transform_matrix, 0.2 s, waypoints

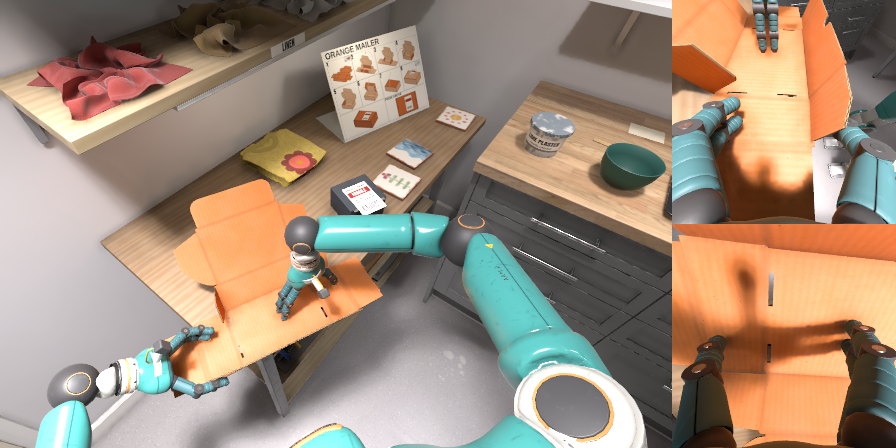R 503 -157 817, 1 0 -100, -9 100 0, 126, tips 0 -75 146, 12 74 147, -12 74 146. L 470 86 831, -3 -85 -53, -100 5 -1, 95, tips 0 56 146, 12 -55 147, -12 -55 146. Base. Camera 105 20 1582, 55 -35 -76, -52 -86 2
right matrix: -0.996 -0.085 0.009 0.503 -0.085 0.996 -0.004 -0.157 -0.008 -0.004 -1.000 0.817; gripper: 0.126; thumb: 0.000 -0.075 0.146; index: 0.012 0.074 0.147; middle: -0.012 0.074 0.146
left matrix: -0.035 -0.999 -0.032 0.470 -0.532 0.045 -0.846 0.086 0.846 -0.013 -0.533 0.831; gripper: 0.095; thumb: 0.000 0.056 0.146; index: 0.012 -0.055 0.147; middle: -0.012 -0.055 0.146
base: 0.000 0.000 0.000

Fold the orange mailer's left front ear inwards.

right matrix: -0.997 -0.083 0.007 0.503 -0.083 0.996 -0.023 -0.157 -0.005 -0.024 -1.000 0.811; thumb: 0.000 -0.074 0.146; index: 0.012 0.072 0.148; middle: -0.012 0.071 0.148
left matrix: -0.034 -0.999 -0.031 0.498 -0.532 0.045 -0.846 0.066 0.846 -0.012 -0.533 0.836
